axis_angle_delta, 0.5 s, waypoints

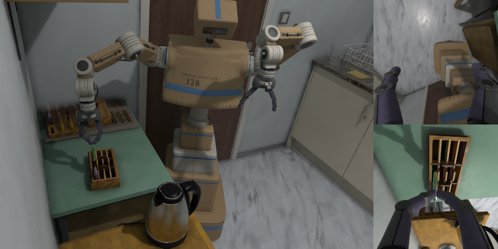R 469 -470 170, 12 8 -99, -33 94 4, 0, tips 0 -7 145, 0 6 146. L 352 209 339, 0 0 -100, 0 -100 0, 126, tips 0 75 146, 0 -74 147. Base. Camera 1469 -153 937, -84 5 -54, 0 99 10

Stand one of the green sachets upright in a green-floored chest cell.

right position: 0.0 0.0 -3.7; rotation: -0.95 0.28 -0.12 0.2; thumb: 0.0 2.2 -1.2; index: 0.0 -3.2 -2.1
left position: 0.0 0.0 0.0; rotation: -0.39 0.92 0.05 0.1
base: 0.0 0.0 0.0
